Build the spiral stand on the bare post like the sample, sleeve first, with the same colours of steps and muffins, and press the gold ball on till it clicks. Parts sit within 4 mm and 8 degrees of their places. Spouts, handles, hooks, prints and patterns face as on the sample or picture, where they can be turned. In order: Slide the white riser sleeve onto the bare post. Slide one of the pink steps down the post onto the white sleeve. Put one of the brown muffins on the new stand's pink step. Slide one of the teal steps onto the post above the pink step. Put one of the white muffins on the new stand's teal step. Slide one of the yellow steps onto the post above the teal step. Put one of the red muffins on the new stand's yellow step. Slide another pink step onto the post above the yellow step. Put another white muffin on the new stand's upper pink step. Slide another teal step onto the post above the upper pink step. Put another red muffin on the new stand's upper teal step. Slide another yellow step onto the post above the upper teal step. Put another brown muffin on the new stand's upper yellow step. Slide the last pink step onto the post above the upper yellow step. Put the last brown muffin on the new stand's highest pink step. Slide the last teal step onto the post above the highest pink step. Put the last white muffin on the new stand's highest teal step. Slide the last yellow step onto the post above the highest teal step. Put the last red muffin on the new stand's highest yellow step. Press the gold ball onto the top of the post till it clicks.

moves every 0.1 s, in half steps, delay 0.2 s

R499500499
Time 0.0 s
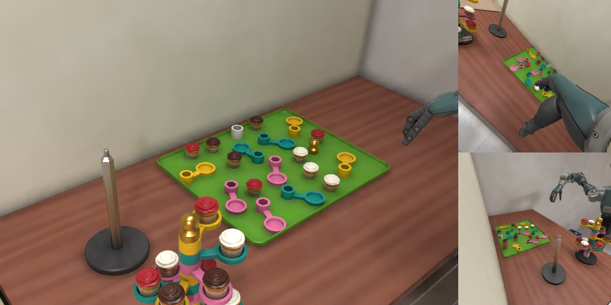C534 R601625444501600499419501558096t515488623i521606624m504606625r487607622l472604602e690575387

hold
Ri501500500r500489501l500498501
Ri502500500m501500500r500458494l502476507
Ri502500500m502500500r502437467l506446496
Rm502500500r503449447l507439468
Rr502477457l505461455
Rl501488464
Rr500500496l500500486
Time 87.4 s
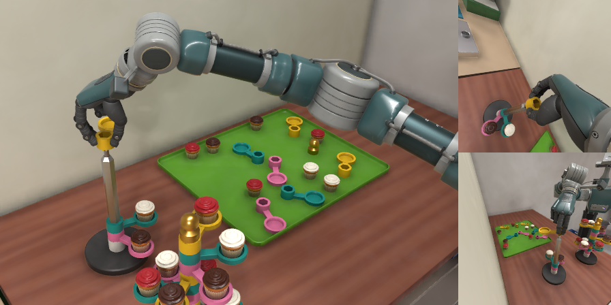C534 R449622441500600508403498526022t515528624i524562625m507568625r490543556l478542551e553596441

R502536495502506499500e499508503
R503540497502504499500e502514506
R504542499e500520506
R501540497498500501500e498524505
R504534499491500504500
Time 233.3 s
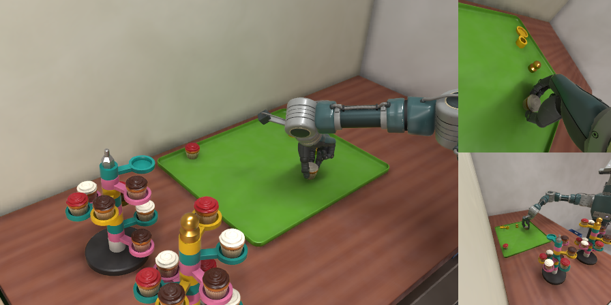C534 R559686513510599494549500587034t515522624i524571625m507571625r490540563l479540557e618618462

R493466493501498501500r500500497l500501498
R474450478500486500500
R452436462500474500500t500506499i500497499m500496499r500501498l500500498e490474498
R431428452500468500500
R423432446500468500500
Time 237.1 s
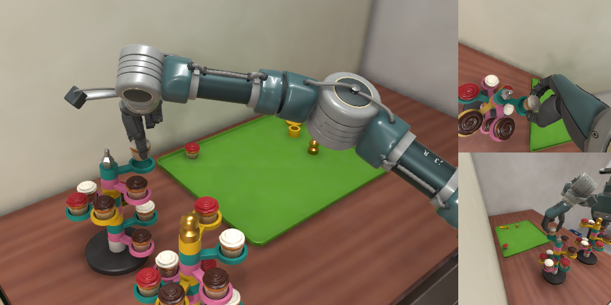C534 R463631450511599504469500595031t514523624i523569625m506569625r490543558l478542552e549596426

R502508496501500499500
R500518497
R500524497
R500522497
R502512496
R502504496
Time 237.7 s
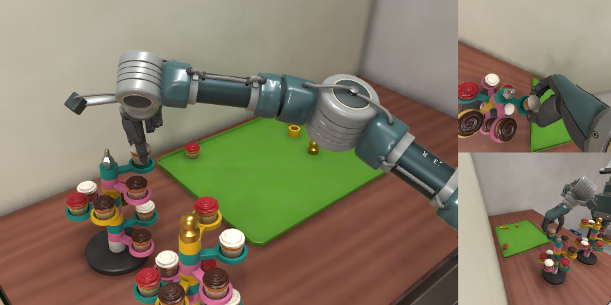C534 R463634450511599504469500595031t514523624i523569625m506569625r490543558l478542552e549597426

hold
hold
hold
Rt501506499i500497500
hold
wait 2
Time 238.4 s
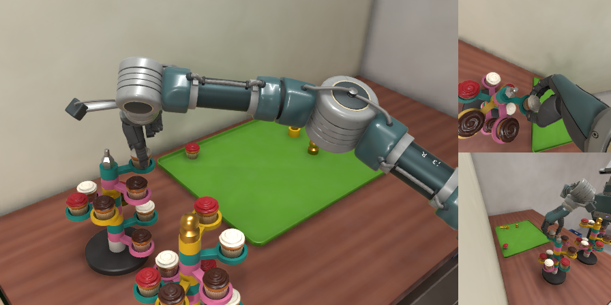C534 R463636450511599504469500595031t514523624i524569625m506569625r490543558l478542552e549598427

hold
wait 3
Rt501503500i500499500m500498500
Rt500501500i500499500m500499500
Rt500499500i500501500m500501500
Rt500499500i500502500m500502500
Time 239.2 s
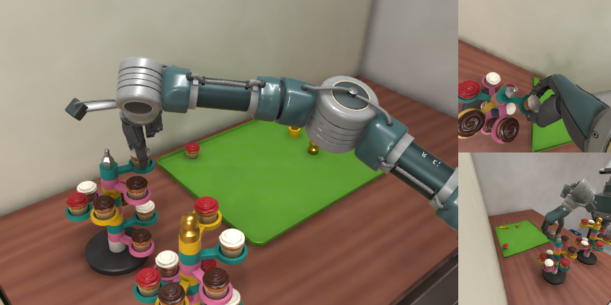C534 R463636450511599504469500595031t515523624i524569625m506569625r490543558l478542552e549598427

Rt500498500i500503500m500503500
Rt500497500i500503500m500503500
Rt500492500i500509500m500508500r500500502l500499502
Rt500494500l500498504
Rm500506500r500497504l500500503
Rt501498500r500498504l501499504
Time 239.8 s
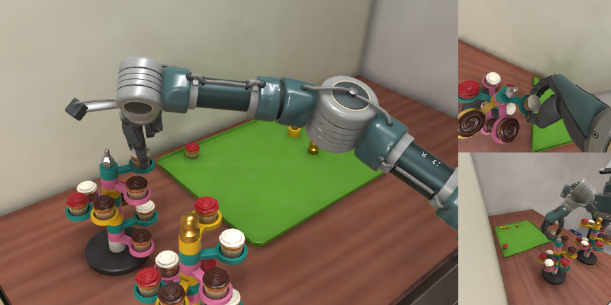C534 R463636450511599504469500595041t514518624i524574625m506574625r490543558l478541552e549598427

Rr500499502l501499504
Rr500500502
R502492496r500500502
R503480497
R503466497r500500502e494484484
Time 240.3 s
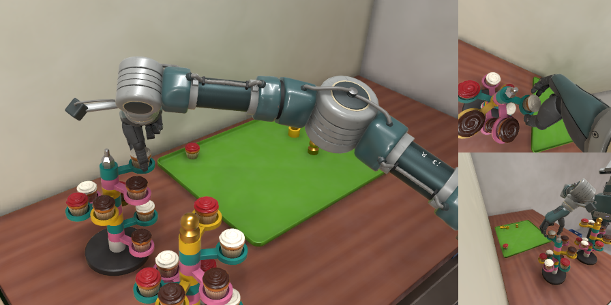C534 R463636450511599504469500595051t515514624i524580625m506580625r490540563l479539559e549598427

R506460503e496480484
R518460516500498503500
R542468543497494508500
R565486568495492515500
R577506581492492521500
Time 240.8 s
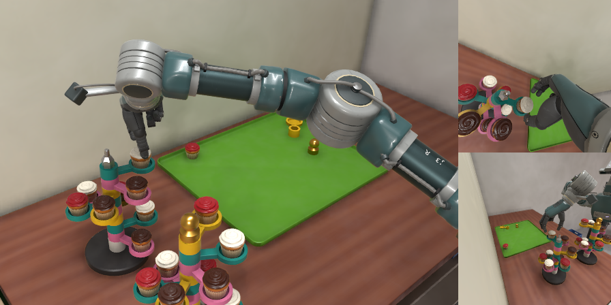C534 R464629452511599504469499595051t515513624i524580625m506580625r490540565l479539559e550594426

R580524584492490521500e613522594
R578536583492490518500e611530580
R574540581494492514500e602536564
R573542582494494514500e595544554
R573542582495494513500e589544544
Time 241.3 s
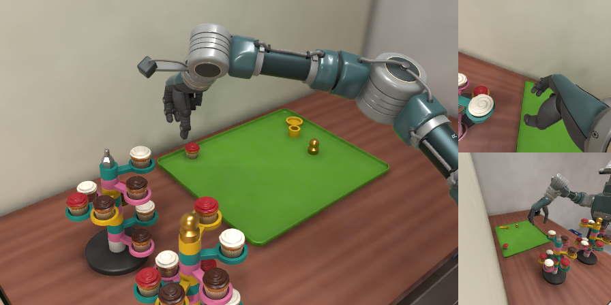C534 R482631472495600499461500592051t515513624i524580625m506580625r490540565l479539559e577596449

R574542584494494511500e585540534
R573542583494494511500
R573542583494494511500
R573544583495494510500
R574542584495494513500
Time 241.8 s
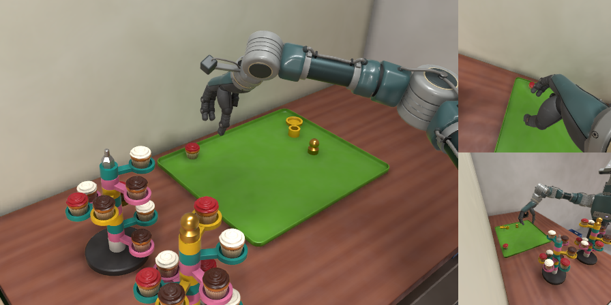C534 R501644495484598492456500590051t515513624i524580625m506580625r490540565l479539559e604609460

R576542583495496513500e558530507
R579542580494496511500
R577542578495494510500
R579544577494494511500
R582544574494494511500
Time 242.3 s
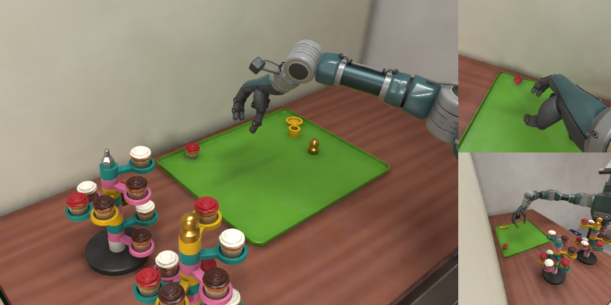C534 R520655517475596485451501587051t515513624i524580625m506580625r490540565l479539559e618617462

R583540570495496510500
R578536562497496508500
R567530550498498507500
R552524536498498504500
R536514521
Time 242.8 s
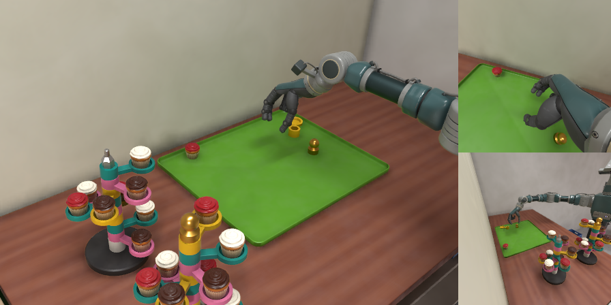C534 R538664534468593480447501585051t515513624i524580625m506580625r490540565l479539559e623623462

R519508509
hold
hold
R500498494
hold
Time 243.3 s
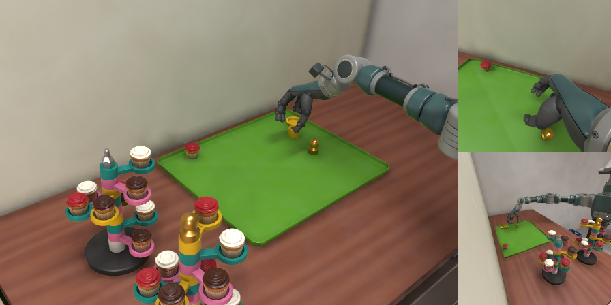C534 R546668540467592478447501585051t515513624i524580625m506580625r490540565l479539559e623625462

B499498501
B497495503
B493489507
R503498497 B489483511
B486476515
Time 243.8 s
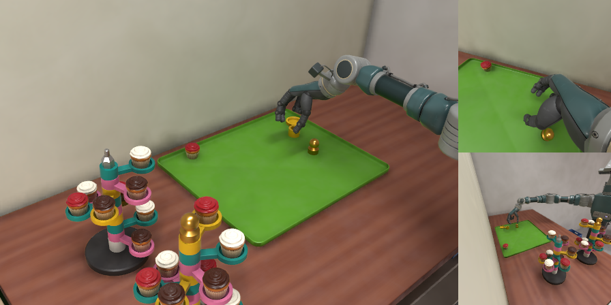C534 R546668540467592478446501584051t515513624i524580625m506580625r490540565l479539559e624625462

B483471518
B480466521
B477461525
B474457527
B473454529
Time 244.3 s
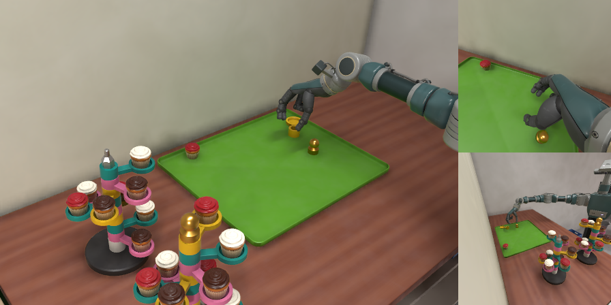C534 R548669543468592477442501581051t515513624i524580625m506580625r490540565l479539559e629625470

B471451531
B471449532
B470448533
B470448533
B470448533
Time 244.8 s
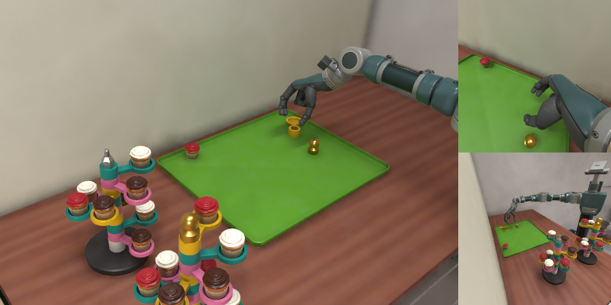C534 R550668550471592473433501574051t515513624i524580625m506580625r490540565l479539559e641625489

B471449532
B472451530
B473454529
B475458527
B477462525
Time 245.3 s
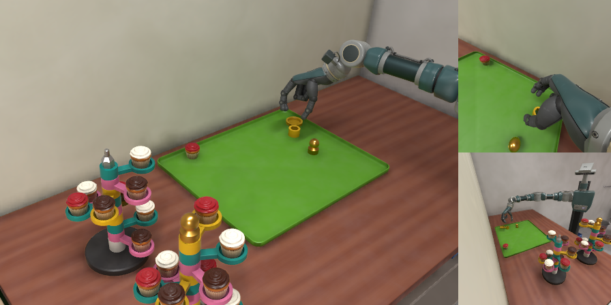C534 R552669558474592470425501566051t515513624i524580625m506580625r490540565l479539559e649625507

B480467521
B483472518
B487477514
B490483511
B494490507
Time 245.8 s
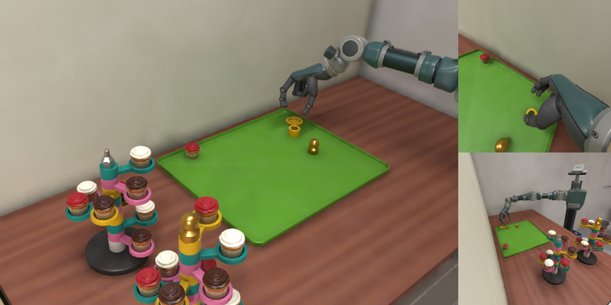C534 R553669563477592468420501560051t515513624i524580625m506580625r490540565l479539559e652625517

B497496503
hold
hold
hold
hold
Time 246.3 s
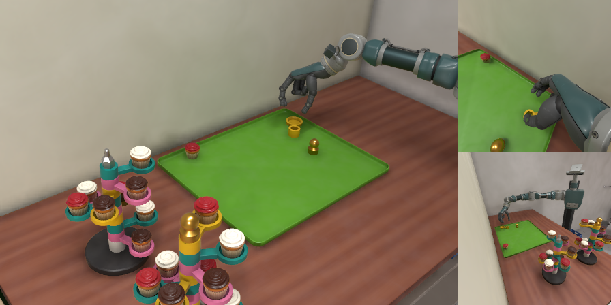C534 R553668564477592468419501558051t515513624i524580625m506580625r490540565l479539559e653625521

hold
hold
hold
R512506498t500505500i500495500m500495500
R521518499499502503500
R519536499t500505500i500495500m500495500
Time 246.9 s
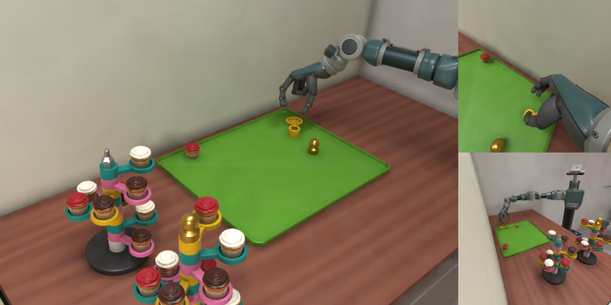C534 R553668564477592468419501558051t515513624i524580625m506580625r490540565l479539559e653625521

R510550498t500502500i500499500m500499500
R503560497t500506499i500497499m500497499r500500499l500500499
R500560496t500499500i500499500m500499500r500500501l500500501
R501550497t500503500i500497500m500497500r499500500l500500499
R501540497t500499501i500501501m500500501r500500501l500500501
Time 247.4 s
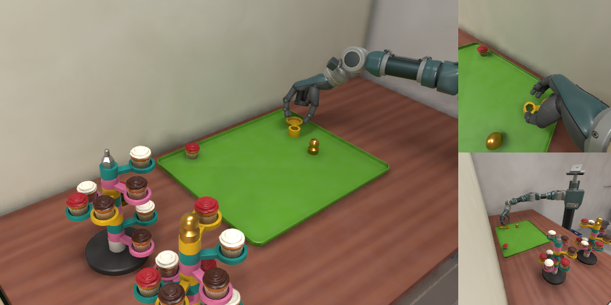C534 R556679564476591467419500559040t515519624i524574625m506575625r490540565l479539559e657629521

R503524497
Ri500501500
hold
hold
hold
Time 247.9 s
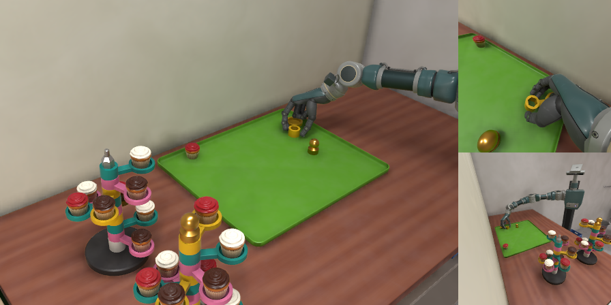C534 R555688564476591467419500559038t515520625i524574626m506573626r490540566l478539560e655632521

hold
R500498496
R500496496
R500496496
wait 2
R502498495t500507500i500494500m500494500
R500498496502500499500i500489500
Ri500495500m500494500
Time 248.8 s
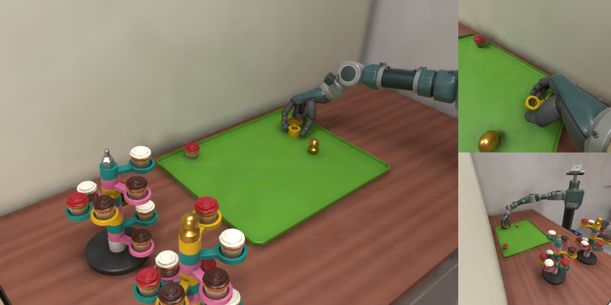C534 R555688564476591467419500559038t515520625i524573625m506573626r490540566l478539560e655632521

Rt500501500m500494500
Rt500507498i499497499m500497499l500500499
Rt501515496i499493498m500495497r500500497l500500498
Rt502522493i499490497m500492496l501500497
R502496495t502522493i499489497m500491496r500500497
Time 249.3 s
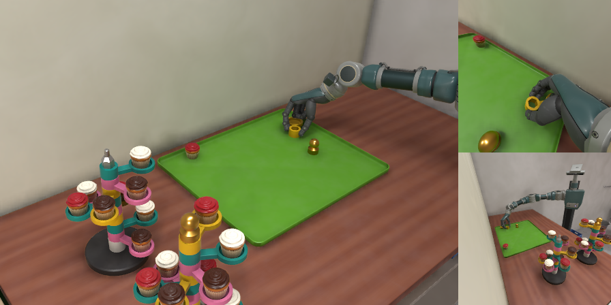C534 R555688564476592468419500559027t515525625i524567625m506567626r490540566l478539559e655632521

R502484493t502521494r500500497l501501497
R498468490
R485446471r500500497l500500498
R469430452500498500500r499500497l500500498
R459418436500496500500e485470499
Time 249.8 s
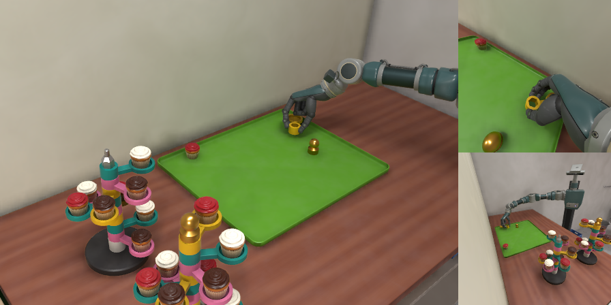C534 R554683562476592468419500559025t515527624i524567625m506567625r491540561l479540555e656630521

R455416431r500501497l500501498e480470497
R454414430500496500500e476472492
R456418429e469472492
R455420425500496500500r499501499l500501498
R455422421
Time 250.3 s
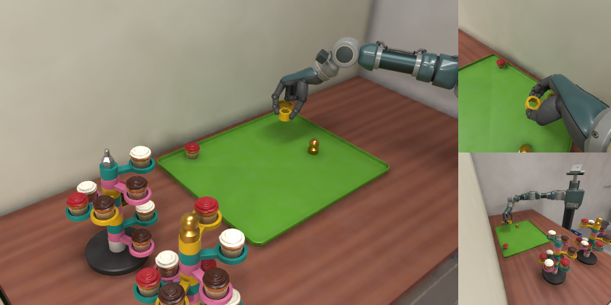C534 R544664548477592467418500557025t515527624i524567625m506567625r490541557l479541552e654624521

R455424419500498500500
R457426418500498500500t502520494r500502499
R456428416500496500500
R458428415500494500500
R458428415500494500500e451464471
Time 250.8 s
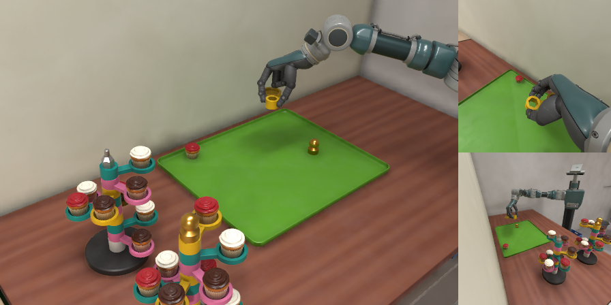C534 R532645528478592467417500555025t515527624i524567625m506567625r490543556l478542551e645617518

R460426417500494500500
R462426420500494500500
R466428425500494500500
R470436437500494500500
R475446450501494502500
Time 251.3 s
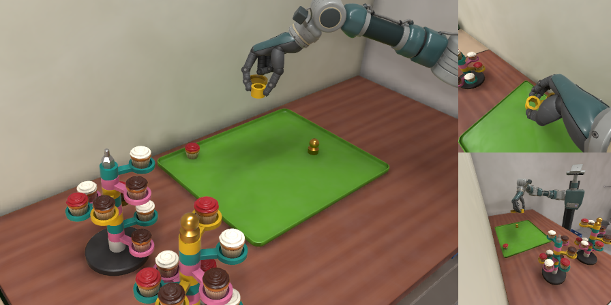C534 R521627508480592466414500551025t515527624i524567625m506567625r490543556l478542551e633608510

R483464466
R490476478
hold
hold
hold
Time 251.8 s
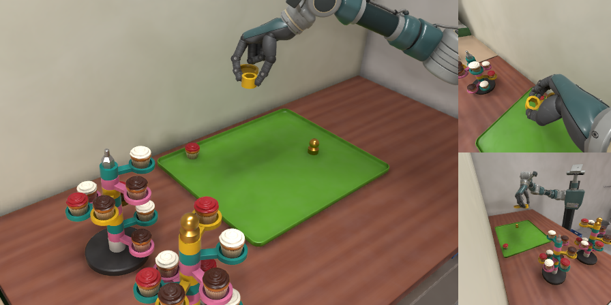C534 R516617498481592466412500548025t515527624i524567625m506567625r490543556l478542551e625603503

R503498497
B501501500
B504505500
B510512500
B517521500
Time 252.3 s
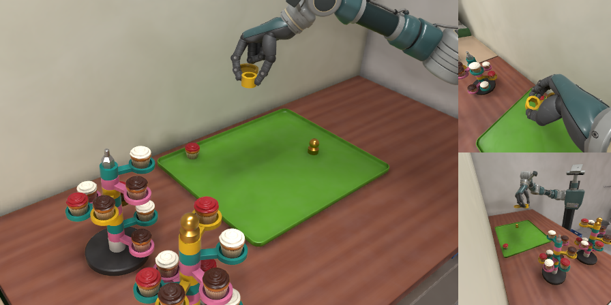C534 R516617498481592465413500548025t515527624i524567625m506567625r490543556l478542551e625602503

B524530500
B531537499
B536544499
B540549499
B543553499
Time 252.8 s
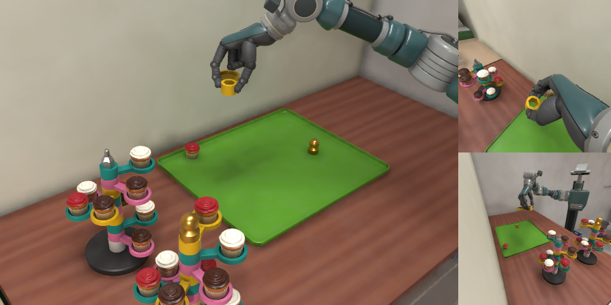C534 R503617487481592466413500549025t515527624i524567625m506567625r490543556l478542551e614602493

B545554499
B545555499
B544554499
B543552499
B540549499
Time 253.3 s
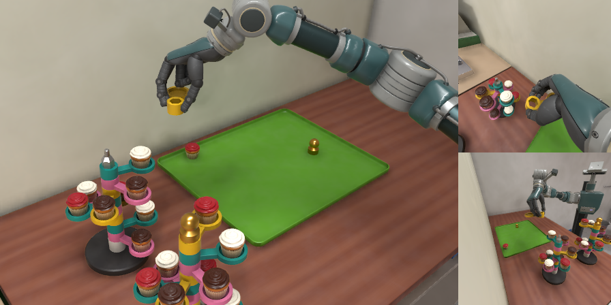C534 R476617465481592466413500549025t515527624i524567625m506567625r490543556l478542551e588602471

B536544499
B530537499
B525530500
B518522500
B511513500
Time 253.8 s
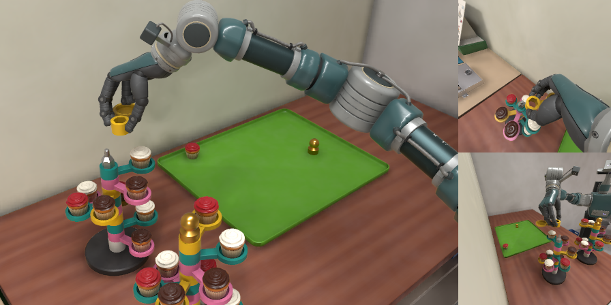C534 R453617445480592466413500549025t515527624i524567625m506567625r490543556l478542551e563602449

hold
hold
hold
hold
hold
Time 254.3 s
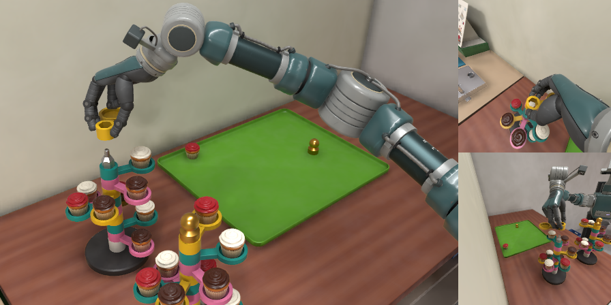C534 R450617443480592466413500549025t515527624i524567625m506567625r490543556l478542551e560602446

hold
hold
hold
R503510497
R501522497
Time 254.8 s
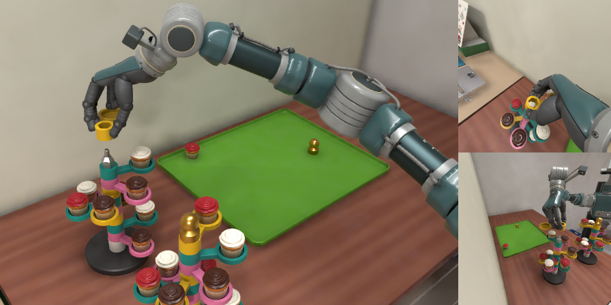C534 R450617442480592466413500549025t515527624i524567625m506567625r490543556l478542551e559602446

R499534498500502500500
R499536498
R501536497
R501534497
R503530497
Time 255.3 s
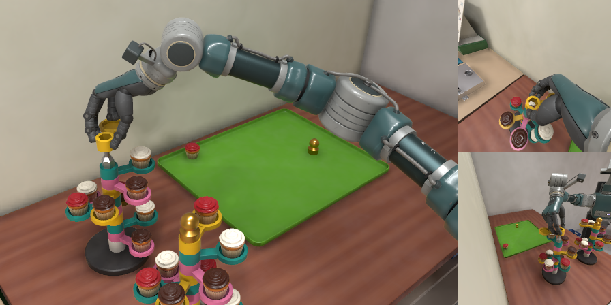C534 R449624442480592466413500550025t515527624i524567625m506567625r490543556l478542551e560605447

R503528497
R503524497
R501522497
R501514497
hold
